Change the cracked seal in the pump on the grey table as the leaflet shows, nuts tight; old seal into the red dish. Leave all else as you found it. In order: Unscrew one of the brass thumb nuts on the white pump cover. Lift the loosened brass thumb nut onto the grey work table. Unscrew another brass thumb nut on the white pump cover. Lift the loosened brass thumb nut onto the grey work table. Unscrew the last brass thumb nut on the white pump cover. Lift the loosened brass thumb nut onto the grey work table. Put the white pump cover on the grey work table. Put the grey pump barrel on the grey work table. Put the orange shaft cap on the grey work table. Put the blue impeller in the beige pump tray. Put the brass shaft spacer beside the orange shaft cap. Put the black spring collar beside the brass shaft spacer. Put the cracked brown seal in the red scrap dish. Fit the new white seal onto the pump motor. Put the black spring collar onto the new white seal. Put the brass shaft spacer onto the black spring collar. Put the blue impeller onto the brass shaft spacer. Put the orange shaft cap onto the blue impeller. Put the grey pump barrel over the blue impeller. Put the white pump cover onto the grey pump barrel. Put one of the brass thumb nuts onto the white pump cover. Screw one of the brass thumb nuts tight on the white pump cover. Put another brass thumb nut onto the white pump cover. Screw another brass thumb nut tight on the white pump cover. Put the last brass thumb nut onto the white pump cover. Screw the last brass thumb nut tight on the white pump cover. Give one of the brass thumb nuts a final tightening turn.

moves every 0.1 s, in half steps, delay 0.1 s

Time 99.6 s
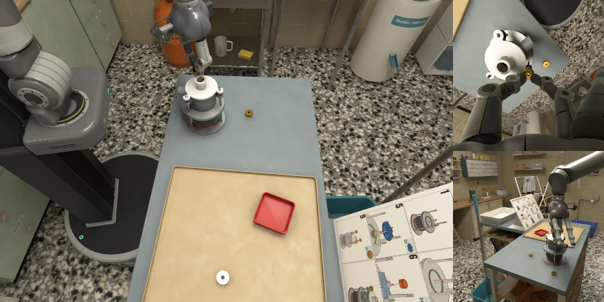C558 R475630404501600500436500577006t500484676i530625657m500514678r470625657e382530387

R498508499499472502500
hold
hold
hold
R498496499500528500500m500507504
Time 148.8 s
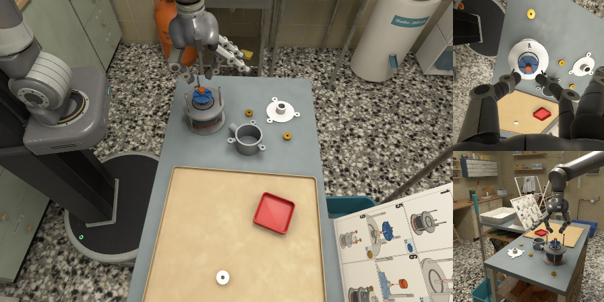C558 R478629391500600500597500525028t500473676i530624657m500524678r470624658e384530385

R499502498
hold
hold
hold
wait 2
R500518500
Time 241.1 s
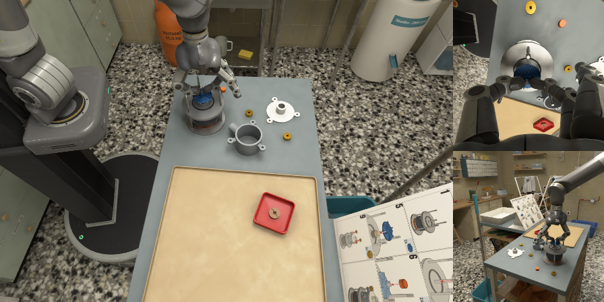C558 R479645391500600500597500525009t500481658i530598676m500513660r470595676e391530383

R500502500
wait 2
Rt500504498m500495497
Rt500501500m500499500
Rt500498500m500501500
Rt500497500m500503500
Rt500495500m500505500
Rt500492500i500508496m500511500r500508496
Rt500494500i500516491r500517491
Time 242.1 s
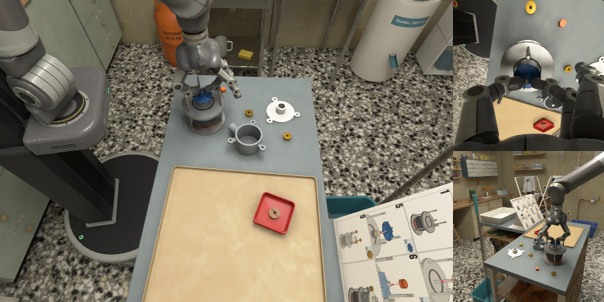C558 R479645391500600500597500525014t500478658i530598676m500515660r470595676e391531383

Rt500497500i500516490r500520488
Ri500512492r500519487
Rr500513490
Ri500506495r500509492
Ri500505496r500505495
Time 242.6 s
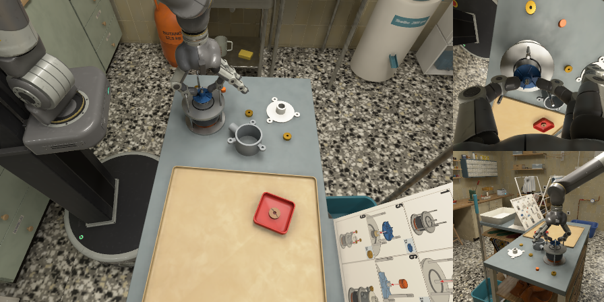C558 R479645391500600500597500525028t500473658i530614666m500524660r470619662e391531383

Ri500505496r500503497
Ri500506495
R500488500i500505496
R500472500i500505496r500501500
R500448500i500505496
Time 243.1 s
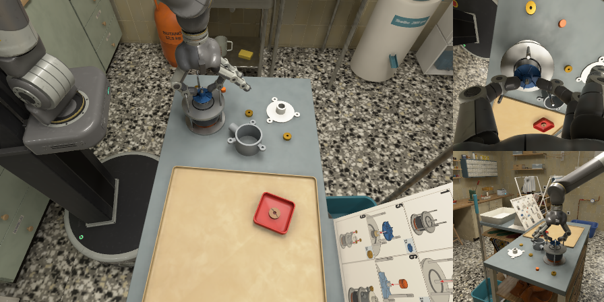C558 R479643391500600500597500525028t500473658i530621661m500524660r470624657e390530384

R500424500
R510418520
R526424557
R541452588
R550492605
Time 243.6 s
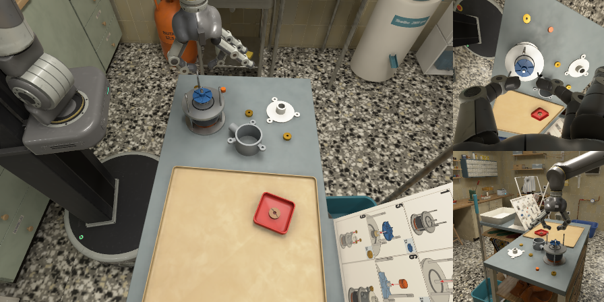C558 R482623399501600500597499524028t500473658i530625657m500524660r470625657e389530385

R548538599e580518490
R536582579
R525608553
R514618536
R508612521
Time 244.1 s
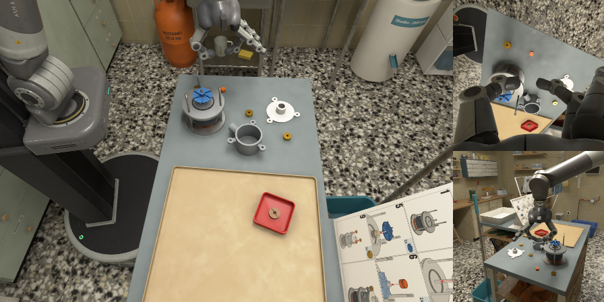C558 R492641420499600499597501524028t500473658i530625657m500524660r470625657e411536384

R503598510
R499582504
R498566501
R498546501
R500526500
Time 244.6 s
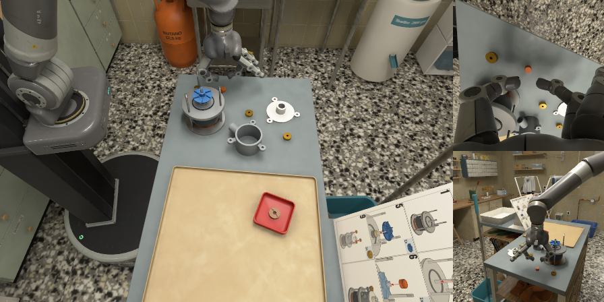C558 R493664422499600500597501524028t500473658i530625657m500524660r470625657e421541384

R499514498
R499506498
R500502500
R500502500
hold
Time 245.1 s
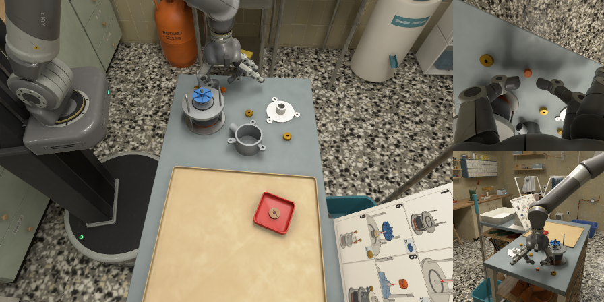C558 R493667422500600500597500525028t500473658i530625657m500524660r470625657e422541384

hold
hold
R500516500
R501530502
R501530502
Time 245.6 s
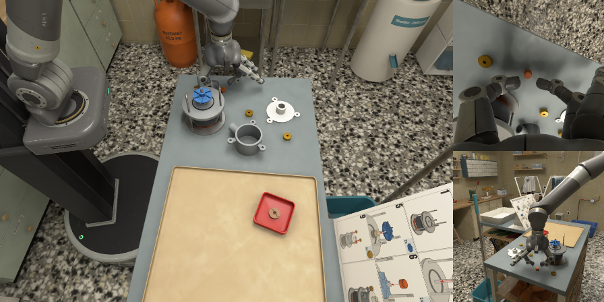C558 R493671422500600500597500525028t500473658i530625657m500524660r470625657e424543385

R501518502
R501508502
R500504500
R500502500
hold
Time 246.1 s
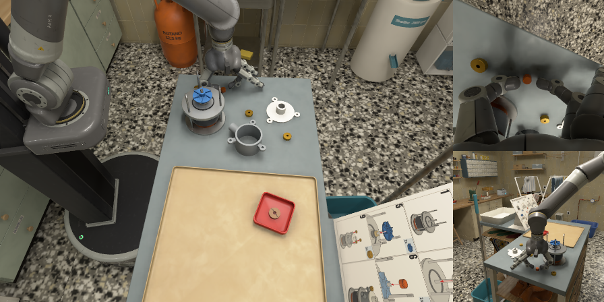C558 R493674423500600500597500525028t500473658i530625657m500524660r470625657e425544385

hold
Rt500505500m500495500
hold
Rm500495500
Rt500504500m500495500
Rm500495500
Rt500503500m500495500
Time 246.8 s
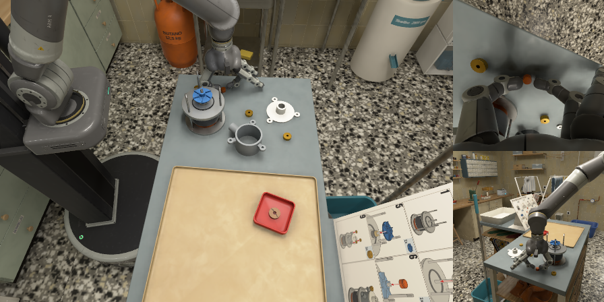C558 R493674423500600500597500525018t500478659i530625657m500519660r470625657e425544385

Rt500504499m500495500
Rt500504499m500495500
Rt500505499m500495499
Rt500501498i500499501m500497498
Rt500503497i500496504m500494496r500497503
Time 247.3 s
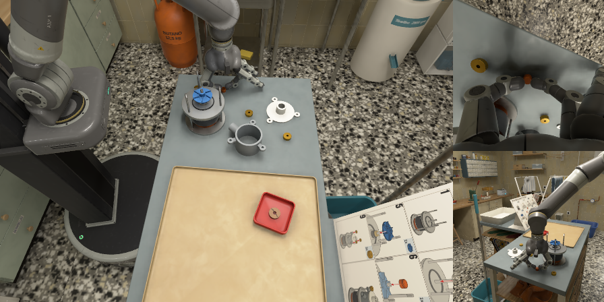C558 R493674423500600500597500525010t500481659i530625657m500514661r470625657e425543385

Rt500505496i500493506m500491494r500492506
R500490500i500492507r500491508
R500472500t500506497i500490508m500490495r500492506
R500448500i500493505r500492506
R499422498i500494504r500492506
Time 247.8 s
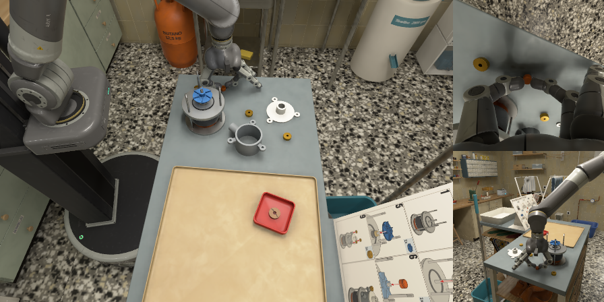C558 R493671423500600500597500525010t500480658i530615665m500513660r470616664e424543385

R496400493i500496503r500492505
R494384485i500495503r500492505
R489378474
R481380462i500498501r500494503
R473398441i500497502
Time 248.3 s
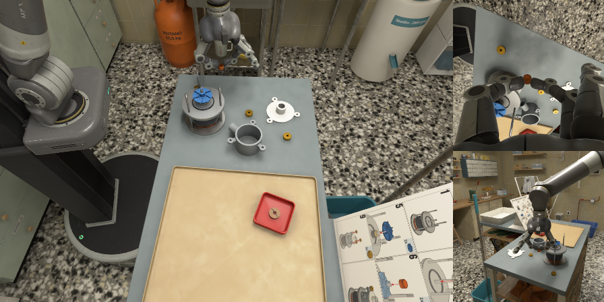C558 R491639418501600500597499525010t500480659i530606672m500513660r470604672e403533385

R463426417
R458456406i500497502r500496502
R459480412i500499500r500496502
R468502428
R477520446
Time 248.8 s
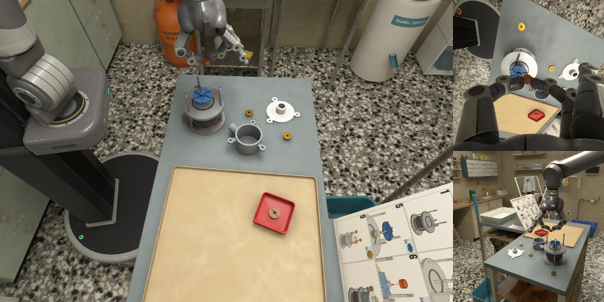C558 R481625397501600500597499525010t500480659i530603673m500513660r470598675e385530385

R487524468i500497501r500498501
R494520485i500495502
R499512496
R500506500i500495502r500499500
hold
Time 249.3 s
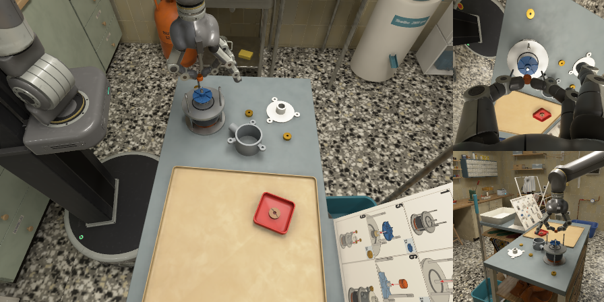C558 R479630391500600500597500525010t500480659i530598675m500513660r470596676e385530385

R500502500
hold
hold
hold
hold
R500518500
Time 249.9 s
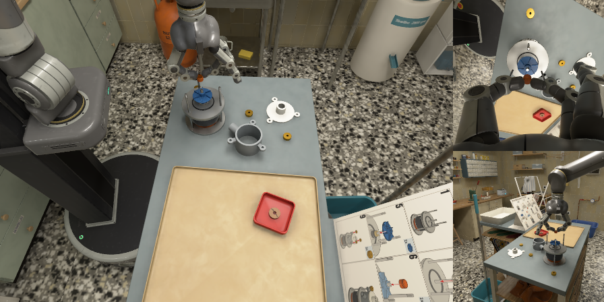C558 R479630391500600500597500525010t500480659i530596676m500513660r470595676e385530385

R501534502
R501538502
R498532501
R498522501
R500514500
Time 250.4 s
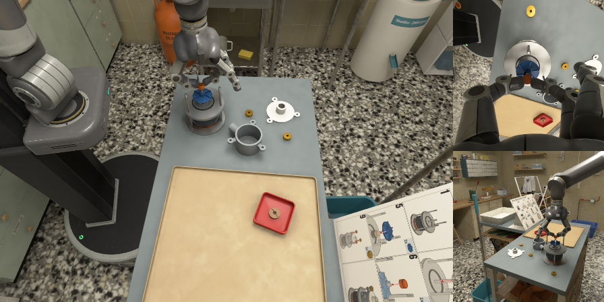C558 R479638391500600500597500525010t500480659i530596676m500513660r470595676e388530384

R500510500
R500508500
R500508500
R500510500
R500508500
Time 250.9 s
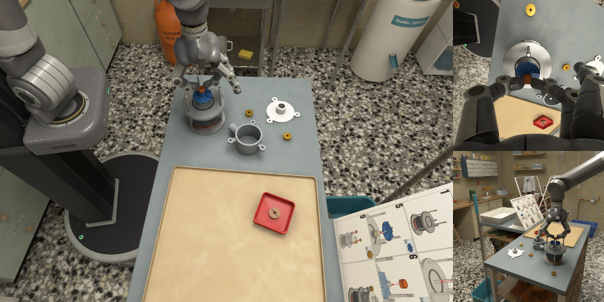C558 R479641391500600500597500524010t500480659i530596676m500513660r470595676e389530384

R500508500
R500510500
R500512500
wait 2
R500504500
R500500500
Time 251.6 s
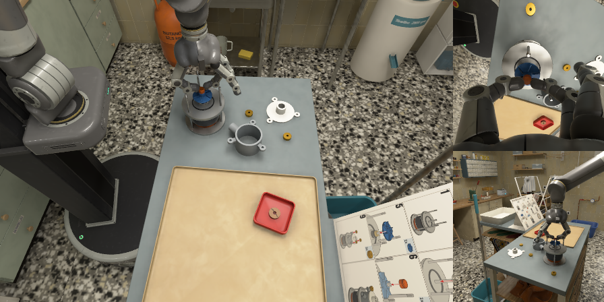C558 R479642391500600500597500524010t500480658i530596676m500513660r470595676e390530384

R500496500
R500494500
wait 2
Rt500505497m500493496
Rt500502499m500498499
Rt500499500m500501500
Rt500498500m500502500
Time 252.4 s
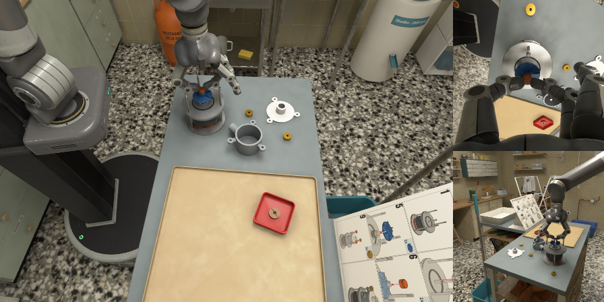C558 R479641391500600500597500524010t500480659i530596676m500513661r470595676e389530384

Rt500496500m500504500
Rt500493500i500507497m500509500r500507497
Rt500495499i500518490m500509499r500517491
Ri500520488r500517490
Ri500517488r500516489
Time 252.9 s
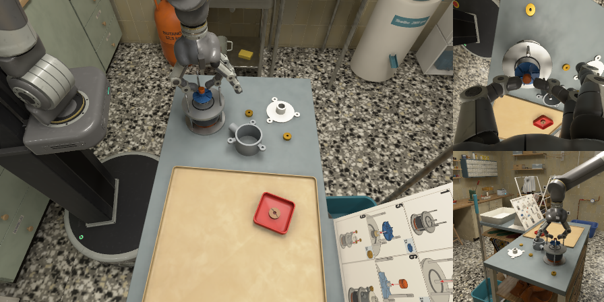C558 R479641391500600500597500525024t500474658i530606670m500522660r470605671e389530384

Ri500513490r500514489
R500496500i500509493r500512491
R500482500i500506495
R500464500r500504497
R498454501
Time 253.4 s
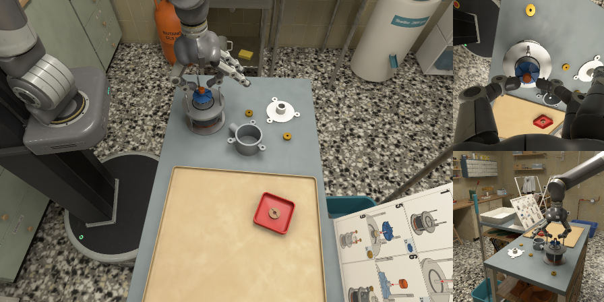C558 R479639391500600500597500525027t500474658i530623658m500524660r470624658e388530384

R500452500t500501500
R500464500
R502478499i500501500
R500490500
hold
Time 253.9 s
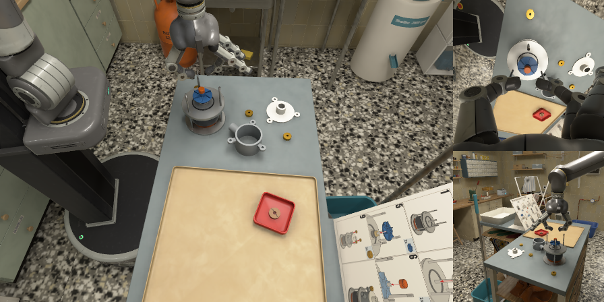C558 R479629391500600500597500525026t500474658i530625657m500524660r470625657e384530385

hold
hold
Rt500497503m500503503
Rt500483514m500516513
Rt500462521m500541520
Rt500446517m500552516
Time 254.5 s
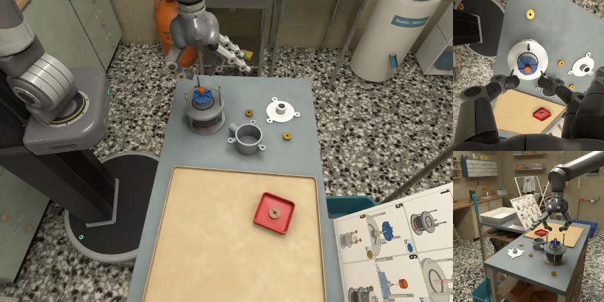C558 R479628391500600500597500525057t500460671i530625657m500540673r470625657e384530385

Rt500448506m500545506
Rt500467498m500530498
Rt500483496m500515497
hold
hold
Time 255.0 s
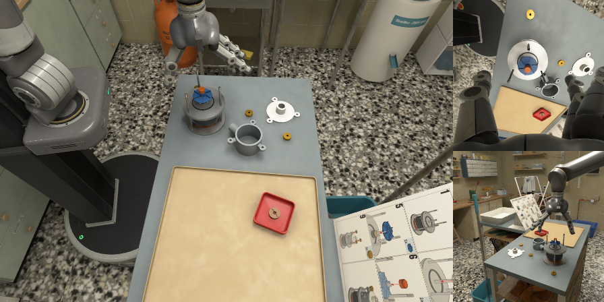C558 R479629391500600500597500525152t500409676i530625657m500590678r470625657e384530385

R502482499t500507500m500492500
R505464495t500511500m500488500
R524458481500506500500t500510499m500489500
R546466463500516500500t500509499m500490500
R571494443501524502500t500507499m500489499
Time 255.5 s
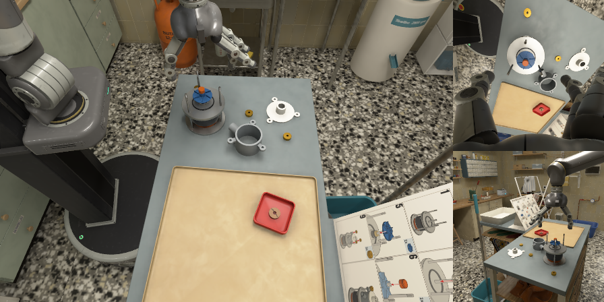C558 R482621388501600500598500521136t500419676i530625657m500578678r470625657e385530385

R587522432500530500500t500507500m500489500
R594540426500536500500t500507500m500489500e594526451
R589548430500538500500t500507500m500489500e592532450
R573568441499536498500t500507500m500495500
R553586460499530496500t500508500m500495500
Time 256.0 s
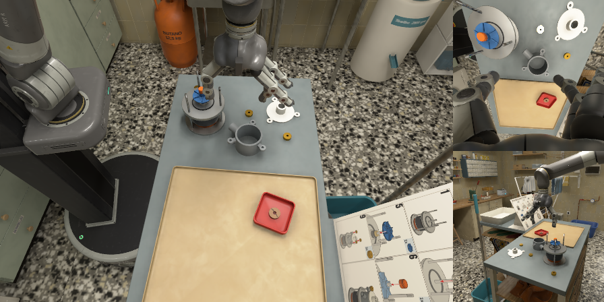C558 R507632368499600500599502486107t500430676i530625657m500560678r470625657e413538372

R532588479499522496500t500508500m500498500
R514580490499516498500t500499500
R505566496499510498500t500501500i500498502m500492500r500498501
R502552499t500503499i500499500m500499500r500500499
R498534501t500505499r500501499
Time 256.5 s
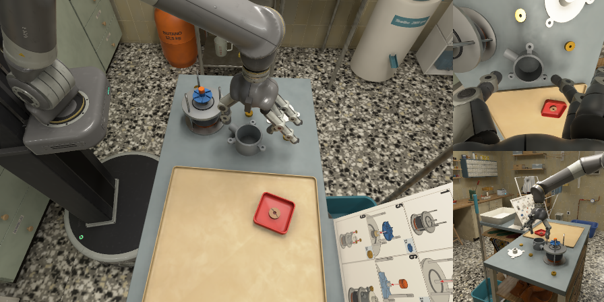C558 R512652365499600500596501472097t500435676i530624658m500555678r470623658e422543369

R498518501t500502500i500501499m500502500
R500508500t500503500i500505496m500502500
R500504500i500505496
hold
hold
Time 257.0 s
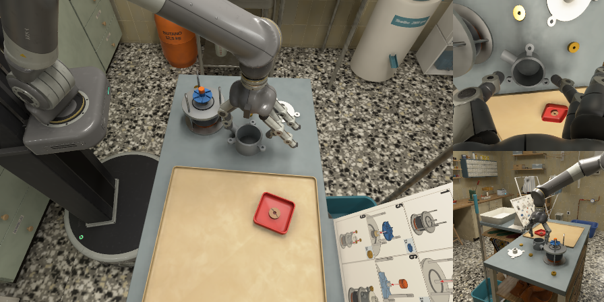C558 R512655365500600500596500472096t500439676i530625657m500557678r470625656e423544369

hold
R501512502
R501524502
R500530500
R500528500
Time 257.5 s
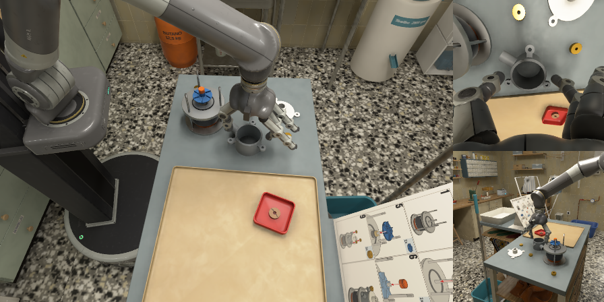C558 R512659365499600500596500472095t500439676i530623658m500558678r470625657e425545368

R500518500
R500510500
R500506500
hold
hold
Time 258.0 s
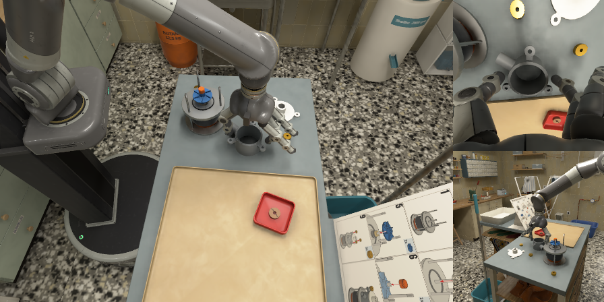C558 R512662365500600500596500472095t500439676i530623658m500558678r470625657e426545368

hold
R500500500
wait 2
Rt500504500m500495500
hold
Rt500504500
Rt500503500m500495500
Rm500495500
Rt500502500m500495500
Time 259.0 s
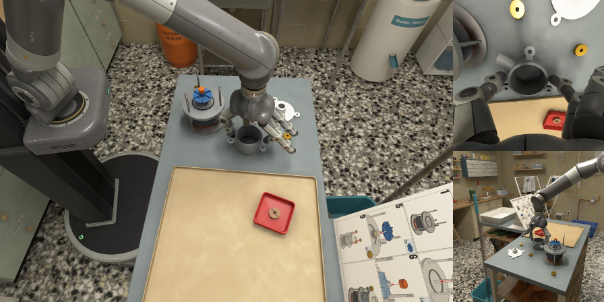C558 R512662365500600500596500472084t500444676i530623658m500551678r470625657e426545368

Rt500504500m500495500
Rt500505500m500495500
Rt500505500m500495500
Rt500505500m500495500
Ri500501499m500492499r500498501
Rt500514499i500498502m500478496r500495505
Rt500523496i500494505m500465490r500493506
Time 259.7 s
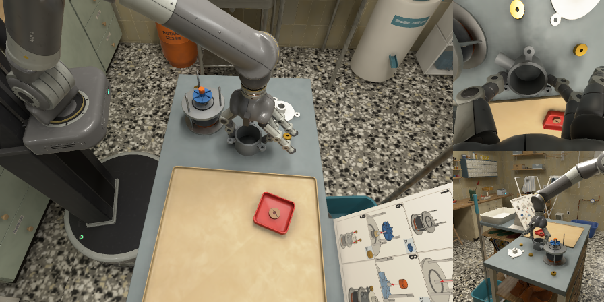C558 R512662365500600500596500472075t500448676i530623659m500546678r470624658e426545368

Rt500526495i500491507m500463489r500492506
R500490500t500528495i500491507m500461489r500492506
R500472500t500527495i500493505r500492506
R498446501r500492505
R496422501i500499500r500492505
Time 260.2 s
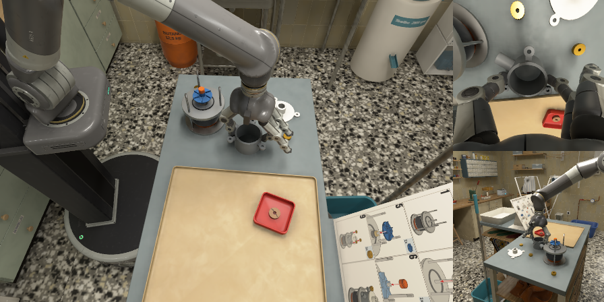C558 R512660365500600500596500472072t500449676i530609669m500544678r470614666e425545369

R497402503i500501499r500492505
R493384506r500492505
R485376512500496500500r500492505
R474376520500490500500r500493504
R456392535501478502500
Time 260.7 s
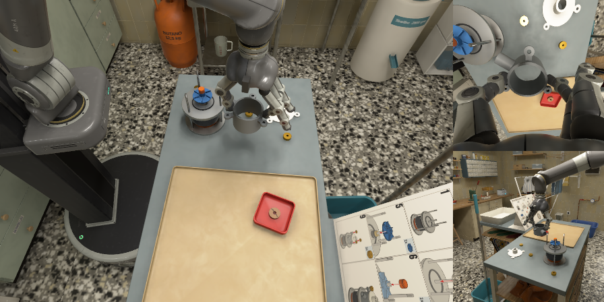C558 R509628367501600500597499475072t500449676i530603673m500544678r470600674e411537374

R434416553501464502500
R417442566499454502500
R408460571499452502500
R413480568501460502500
R426500556501470502500
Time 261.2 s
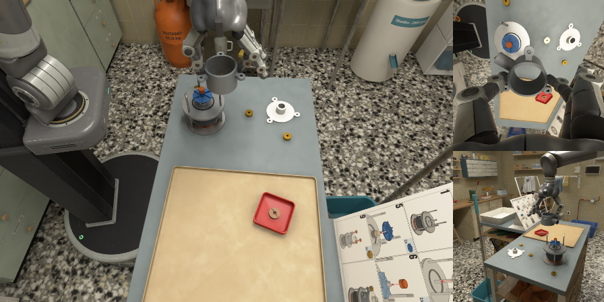C558 R489610383501600500599499512072t500449676i530603673m500544678r470597676e387530384

R447522540501480504500
R469538523501490504500
R488540509501496502500
R497526503
R498512501
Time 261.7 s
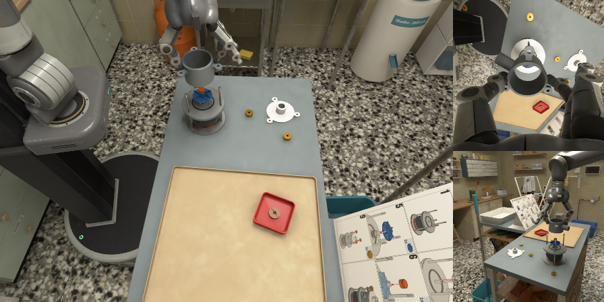C558 R478617391500600500597500525072t500449676i530603673m500544678r470597676e381529386

R500506500
hold
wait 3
R499500498
hold
hold
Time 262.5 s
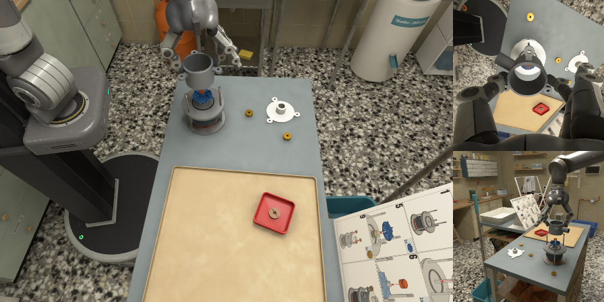C558 R478619391500600500597500525072t500449676i530603673m500544678r470597676e382530386

hold
R501516502
R501536502
R501548502500498500500
R500550500
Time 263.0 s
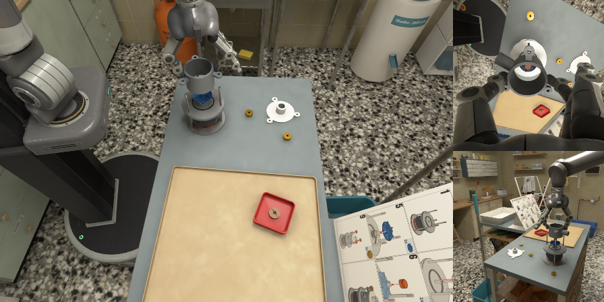C558 R478626391500600500597500525072t500449676i530603673m500544678r470597676e383530386

R500540500
R500526500
R500516500
R500512500
R500514500
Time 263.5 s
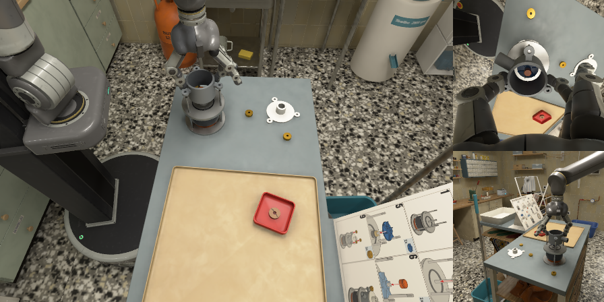C558 R478633391500600500597500525072t500449676i530603673m500544678r470597676e386530385

R500518500
R500526500
R500530500
R500524500
R498516501
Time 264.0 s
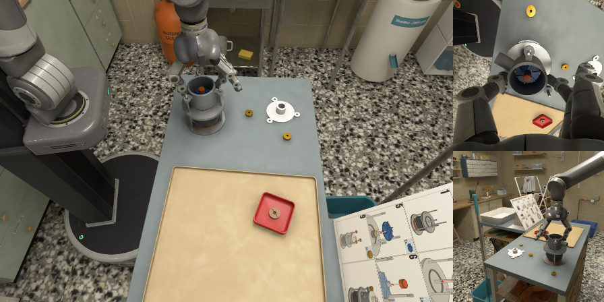C558 R479640391500600500597500525072t500449676i530603673m500544678r470597676e389530384

R498508501
R500504500
hold
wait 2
Rt500514499i500503499m500480497
Rt500499500i500501500m500499500
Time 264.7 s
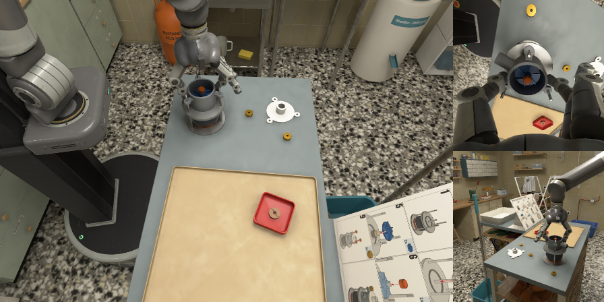C558 R478641391500600500597500525072t500449676i530603673m500544678r470597676e389530384

Rt500498500m500501500
Rt500497500m500502500
Rt500497500m500503500
Rt500493500i500506496m500509500r500508496
Rt500488500i500508495m500514500r500516491
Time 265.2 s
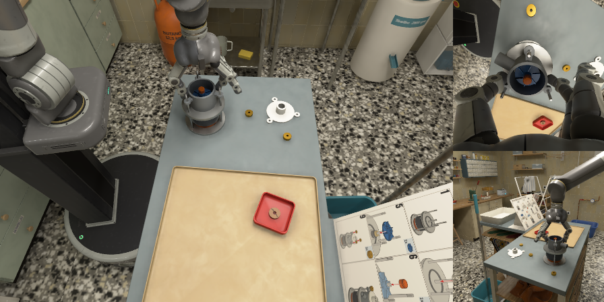C558 R478641391500600500597500525078t500446676i530603674m500547678r470597676e389530384

Rt500492500i500515489m500511500r500520487
Rt500496500i500511492r500516488
Ri500514489r500510492
Ri500512490r500508493
Rr500508493
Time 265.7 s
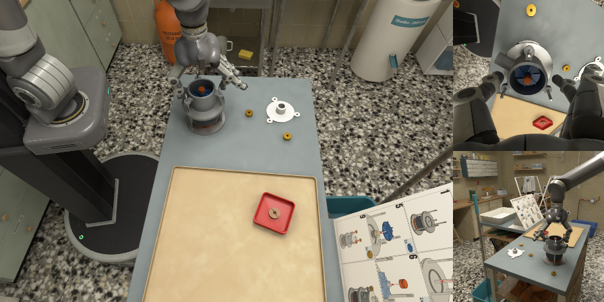C558 R478641391500600500597500525099t500438676i530616665m500560678r470617664e389530384

Ri500508493r500505496
Ri500505496r500505496
Ri500505496r500505496
hold
hold
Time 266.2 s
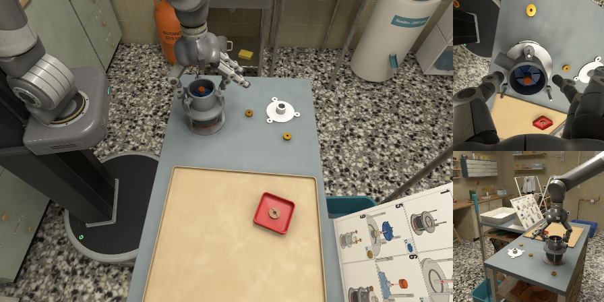C558 R478641391500600500597500525099t500438676i530623658m500560678r470623659e389530384

R500488500t500508500m500492500
R500476500t500512500m500488500
R500468500m500488500
R500462500m500488500
R500458500t500505500m500488500
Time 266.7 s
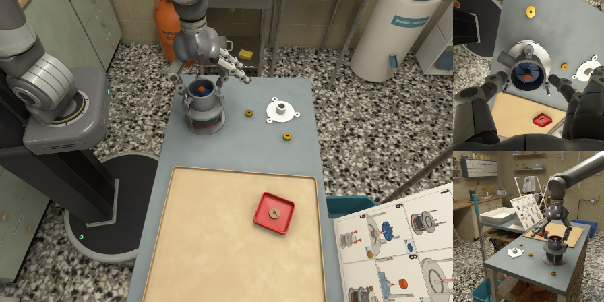C558 R479636391500600500597500525078t500448676i530623659m500549678r470624657e386530385

R504458501t500510500m500488500
R530458502t500511500m500489500
R561460504t500512500m500495500
R593484508t500501500
R617510511t500506499i500500499m500489498r500498502e617528464
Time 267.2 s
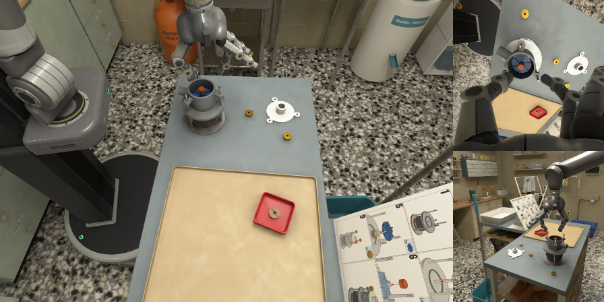C558 R488624392500600500597500525052t500459676i530623659m500535678r470624657e396532382

R626526513t500504500i500502498m500498500r500500499e627542463
R625534511t500505500
R622544512499502498500t500502500m500499500
R617554511t500503500i500505496m500502500r500503497
R605568511t500502500r500503497
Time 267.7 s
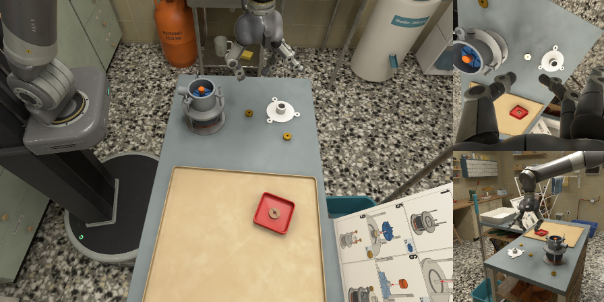C558 R518631395499600500597501524045t500463676i530622660m500531678r470620661e424543377

R586578510i500502498r500503497
R560582506
R538580504r500503497
R519568501r500506494
R509554502
